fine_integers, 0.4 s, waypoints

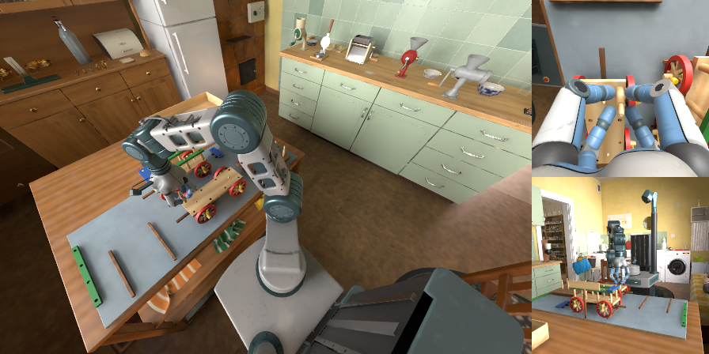R 480 125 920, 3 -1 -100, 79 -61 3, 28, tips 0 -24 157, 23 0 157, 0 23 157, -23 0 157. Base. Camera -3 114 1490, 47 -40 -79, -65 -76 0
48037,12510,91993,27952,13799,297,2800,0,-2371,15666,2280,0,15658,0,2329,15719,-2292,0,15691,0,0,0

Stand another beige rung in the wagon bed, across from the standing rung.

48015,12415,94884,27949,13801,297,3035,0,-2445,15755,2459,0,15745,0,2517,15712,-2478,0,15683,3,2,1
